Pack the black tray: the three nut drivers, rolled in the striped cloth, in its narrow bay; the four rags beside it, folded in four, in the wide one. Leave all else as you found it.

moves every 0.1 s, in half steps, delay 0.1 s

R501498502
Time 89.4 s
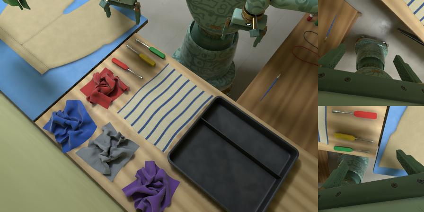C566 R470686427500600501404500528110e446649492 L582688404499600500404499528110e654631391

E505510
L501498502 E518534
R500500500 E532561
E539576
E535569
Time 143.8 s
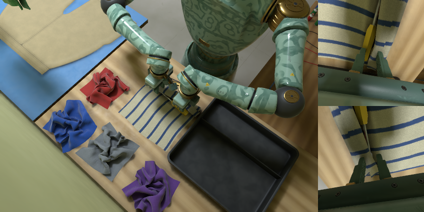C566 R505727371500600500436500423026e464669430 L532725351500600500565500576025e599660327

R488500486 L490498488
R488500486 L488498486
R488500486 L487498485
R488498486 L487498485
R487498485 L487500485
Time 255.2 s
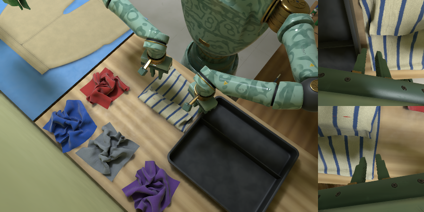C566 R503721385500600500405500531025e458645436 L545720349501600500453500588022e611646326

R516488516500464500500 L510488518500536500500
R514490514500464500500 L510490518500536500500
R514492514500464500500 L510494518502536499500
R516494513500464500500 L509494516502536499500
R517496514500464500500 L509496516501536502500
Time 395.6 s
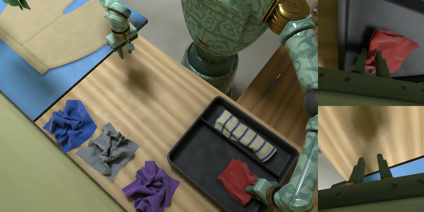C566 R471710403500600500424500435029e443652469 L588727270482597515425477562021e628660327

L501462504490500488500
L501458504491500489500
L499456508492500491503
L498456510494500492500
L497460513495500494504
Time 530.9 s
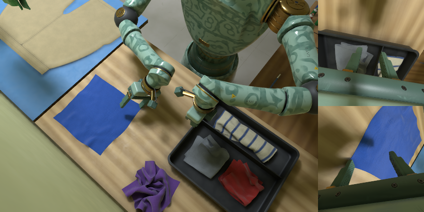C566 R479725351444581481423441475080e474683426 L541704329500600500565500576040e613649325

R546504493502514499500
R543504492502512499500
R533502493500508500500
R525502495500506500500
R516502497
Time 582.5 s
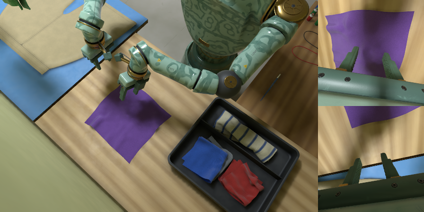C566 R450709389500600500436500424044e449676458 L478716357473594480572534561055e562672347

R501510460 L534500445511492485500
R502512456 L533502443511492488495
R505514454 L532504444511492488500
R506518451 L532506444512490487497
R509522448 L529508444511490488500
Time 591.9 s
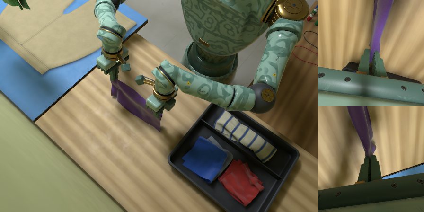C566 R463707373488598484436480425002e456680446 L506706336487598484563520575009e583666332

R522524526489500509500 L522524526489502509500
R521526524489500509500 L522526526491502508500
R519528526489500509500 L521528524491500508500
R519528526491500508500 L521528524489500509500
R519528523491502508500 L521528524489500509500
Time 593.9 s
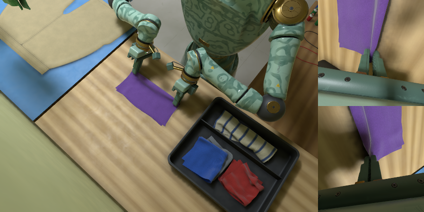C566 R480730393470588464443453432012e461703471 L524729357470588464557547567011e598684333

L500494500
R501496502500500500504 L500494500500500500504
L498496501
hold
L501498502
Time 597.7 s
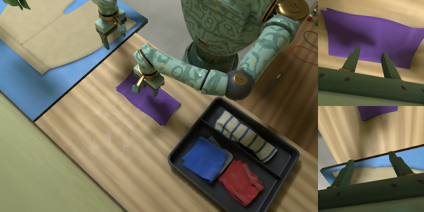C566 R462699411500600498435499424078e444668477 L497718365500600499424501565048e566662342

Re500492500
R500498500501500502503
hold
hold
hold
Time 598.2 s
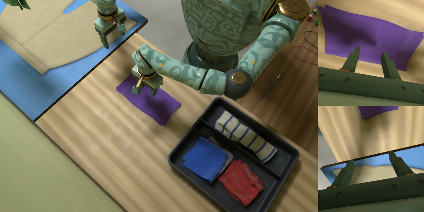C566 R461699411500600500436500423078e443666477 L496718366500600500421500561048e565663343

hold
hold
hold
L500506503e500512503
L500514503
L501520502
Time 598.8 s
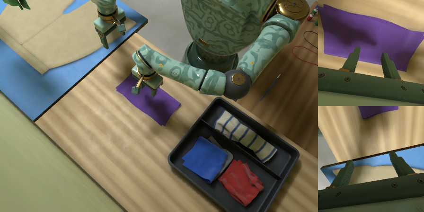C566 R461699411500600500436500423081e444666477 L496720366500600500421500562048e565665343

L503524503
L503526503500502500500
L503526503
L503526503
L501522502
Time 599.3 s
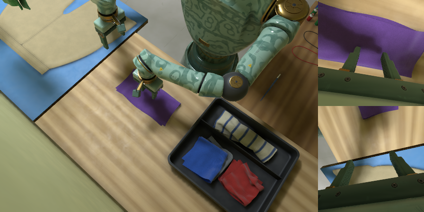C566 R461699411500600500436500423081e444666477 L496726367500600500422500562048e565668344

L501516502500502500500
L501510502
L501504502
hold
hold
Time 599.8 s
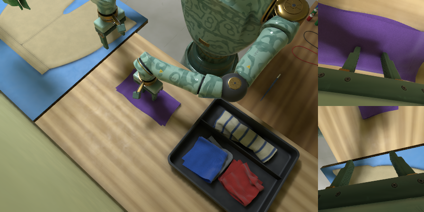C566 R461699411500600500436500423081e444666477 L496730367500600500422500563048e565671344

hold
L503502500
L503506500
L500508500
L500508500500500500496
L501508502
L504508502499500498495
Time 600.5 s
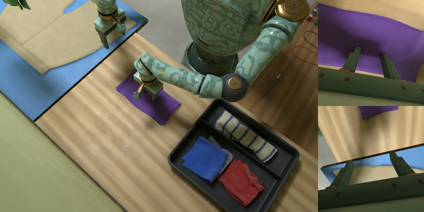C566 R461699411500600500436500423081e444666477 L496731367500600500422500563044e565672344

R500500500
L504508502499500498496
L505508503
L505508503500500497495
L505508503
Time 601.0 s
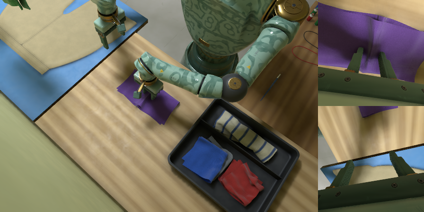C566 R461699411500600500436500423081e444666477 L496731367499600499422500563036e565672344

L505508503500500500496
L505508503
L505508503500500497495
L505508503
L504508505499500498495
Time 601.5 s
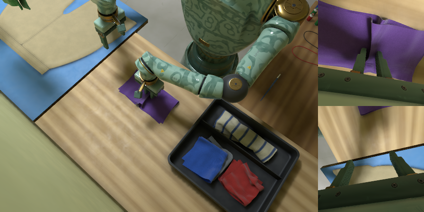C566 R461699411500600500436500423081e444666477 L497731368500600500422500563022e566672344

L507508505
L505508503500500500496
L504508505
L504506505500500497495
L505508503
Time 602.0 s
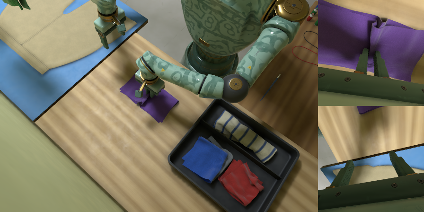C566 R461699411500600500436500423081e444666477 L498731369499600500422500563009e566671344

L505508503500500500497
hold
L504506505
L504508505
L504508505
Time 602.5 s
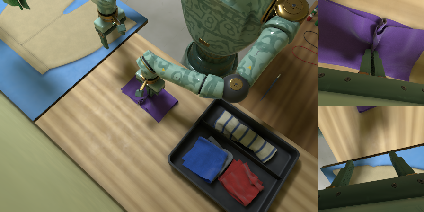C566 R461699411500600500436500423081e444666477 L498731369499600499422500563004e566671343

hold
hold
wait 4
L504494502502502499500
L504480502503502497500
L500462500
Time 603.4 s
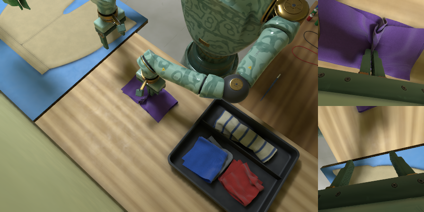C566 R461699411500600500436500423081e444667477 L499730369500600500423500563004e566671343

L500450500
L500446500
L500446497
L502446496
L502446493
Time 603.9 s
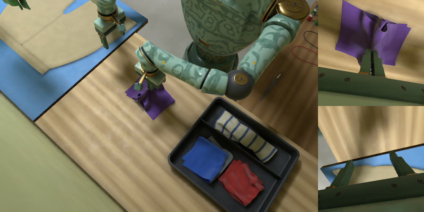C566 R461699411500600500436500423081e443666477 L499714369500600501423500563004e566660341

L504446489
L507448486500502500500
L508450485
L509452482
L512454477e512478492
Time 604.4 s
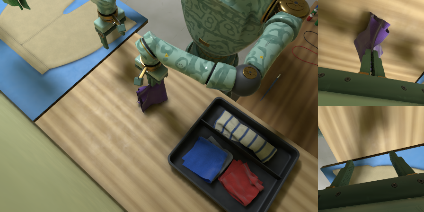C566 R461699411500600500436500423081e443666477 L500700365500600501423500564004e568650340

L515456471499502498500
L517462467
L517468465500500500500
L520474465
L520478465
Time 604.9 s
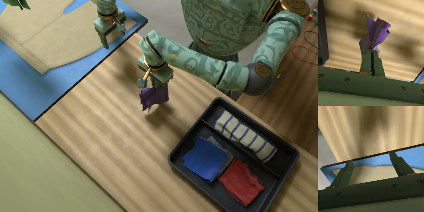C566 R461699411500600500436500423081e444666477 L505690355500600500424500565004e574645336

L515484474
L510490484
L505496490
hold
hold
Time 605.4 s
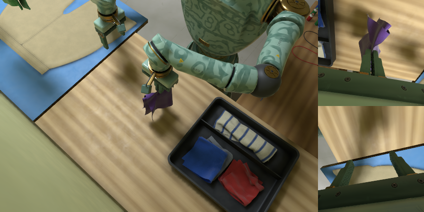C566 R461699411500600500436500423081e444666477 L507688351500600500424500565004e577644335

hold
hold
hold
hold
hold
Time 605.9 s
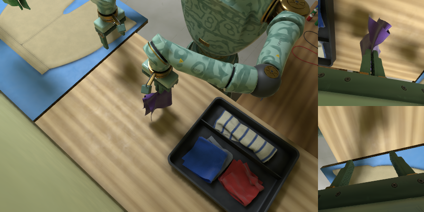C566 R461699411500600500436500423081e444666477 L507688351501600500424500565004e577644335

hold
hold
hold
hold
hold
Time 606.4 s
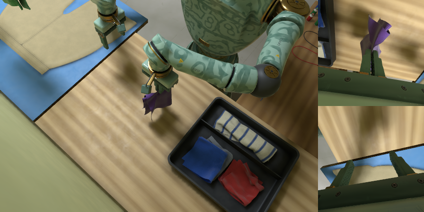C566 R461699411500600500436500423081e444666477 L507688351501600500424500565004e577644335

hold
hold
hold
hold
hold
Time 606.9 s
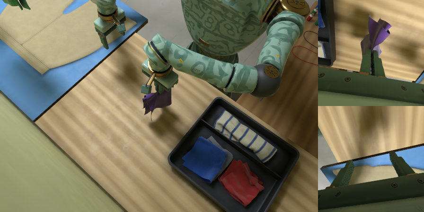C566 R461699411500600500436500423081e444666477 L507688351501600500424500565004e577644335

hold
hold
hold
hold
hold
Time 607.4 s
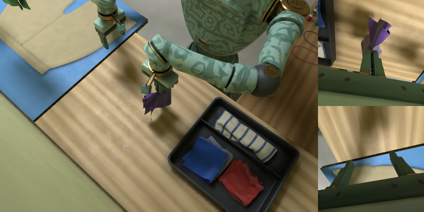C566 R461699411500600500436500423081e444666477 L507688351501600500424500565004e577644335

hold
hold
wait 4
L513494484
L526488465
L538482449
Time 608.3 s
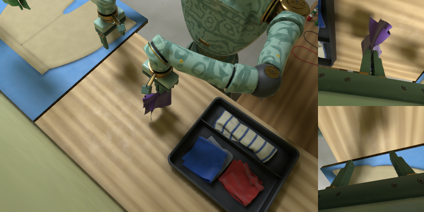C566 R461699411500600500436500423081e444666477 L509688348501600500424500565004e580644333

L548480439
L554480434e553502479
L555482432
L557486434
L559490437
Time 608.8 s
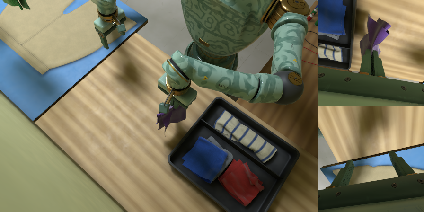C566 R461699411500600500436500423081e443667477 L521683333500600500424500565004e592643329

L565494440
L565496440
L565498440
L564498443e551512496
L564498443e547514497
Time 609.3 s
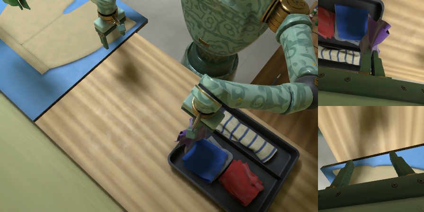C566 R461699411500600500436500423081e443667477 L538682315500600500424500565004e608644326

L566498442e543510498
L566498442
L566496442
L567498443500498500500
L566500445
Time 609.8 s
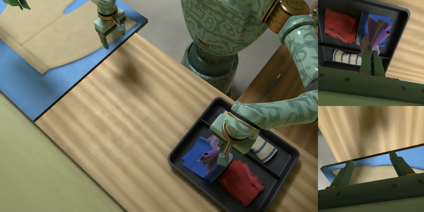C566 R461699411500600500436500423081e443667477 L556681298500600500424500565004e620647326

L566498445499500498500
L569498445
L569498445497500497500
L569500445497500497500
L569500445496500495500
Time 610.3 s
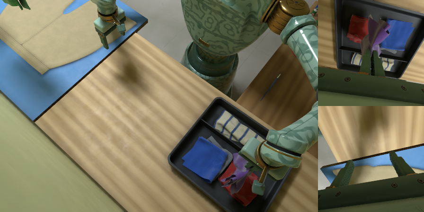C566 R461699411500600500436500423081e443667477 L575681283501600500424501564004e628648327

L570502443496500495500
L569502445496500495500
L569504445
L567504443495500497500
L564508446493500495500
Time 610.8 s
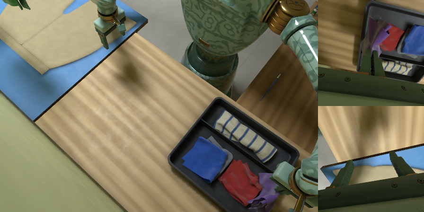C566 R461699411500600500436500423081e443667477 L594682267504600498424504564004e628649327

L557524452494500492500
L547538460492500491500
L534534472491500492500
L520524483493500495500
L509510492
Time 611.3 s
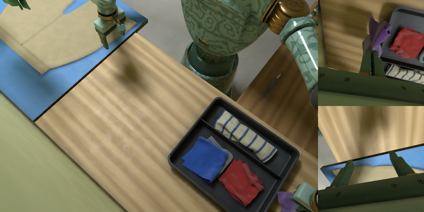C566 R461699411500600500436500423081e443667477 L609690255510599493424512564004e625651326

L500502497499500498500
hold
hold
hold
hold
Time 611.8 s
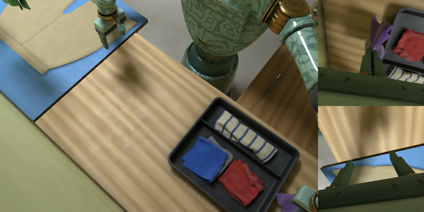C566 R461699411500600500436500423081e443666477 L610691253511599491424514564004e625652326

hold
hold
hold
hold
hold
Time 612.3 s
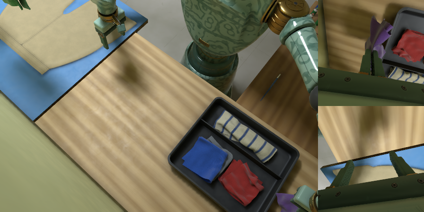C566 R461699411500600500436500423081e443666477 L610691253511599491424514564004e625652326

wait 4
L503500500
L509504495497500497500
L515510490493500495500
L514524491492500494500
L505536496492500491500
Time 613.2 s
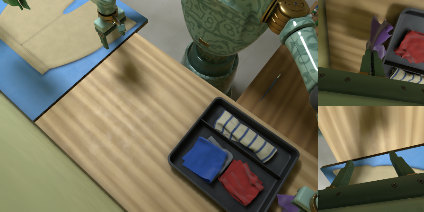C566 R461699411500600500436500423081e443666477 L612693252514598488425518563004e626654326

L495540504494500492500
L488536510493500495500
L481532518493500495500
L477528522495500494500
L474524525495500494500
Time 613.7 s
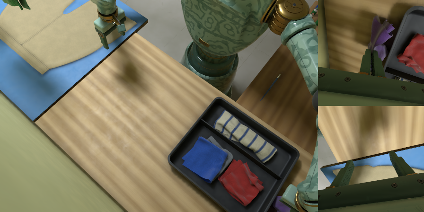C566 R461699411500600500436500423081e443666477 L609703254520596482426526562004e631659327

L471522525495500494500
L469518526495500494500
L469516529495500494500
L469514529495500494500
L469514526495500494500
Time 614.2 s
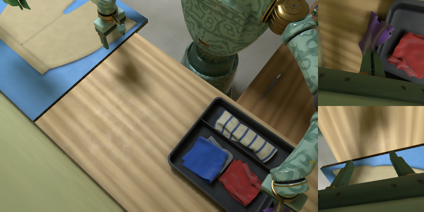C566 R461699411500600500436500423081e443666477 L600709261527594477428535560004e634662328

L469514526494500492500
L469514526492500491500
L469512526491500489500
L469510526492500488500
L471508525494500490500
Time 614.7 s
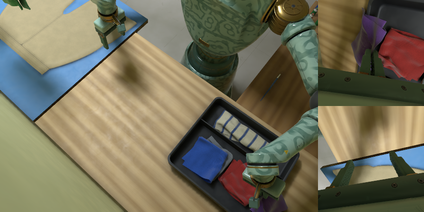C566 R461699411500600500436500423081e443666477 L593713268534589471431545557004e632664328

L472506523494500492500
L481502518495500494500
L488502513496500495500
hold
hold
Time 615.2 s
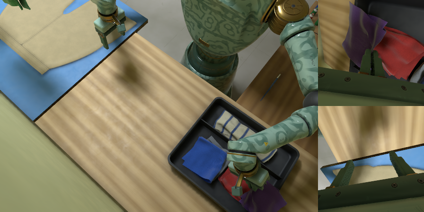C566 R461699411500600500436500423081e443666477 L586715273540585466435553554004e627665327

hold
hold
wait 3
L497498505
L491500511
L486502514499500498500
